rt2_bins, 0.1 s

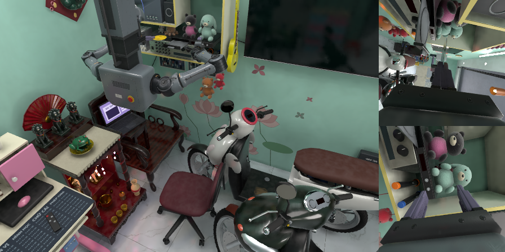R 670 -194 723, 96 28 0, 0 0 100, 70. L 624 202 728, 43 -90 0, 0 0 100, 0. Base. Camera -1181 -1006 1500, 70 35 -62, 43 -90 -3

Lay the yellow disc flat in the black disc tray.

0 128 128 128 128 128 128 65 136 122 127 132 130 127 255 128 128 128
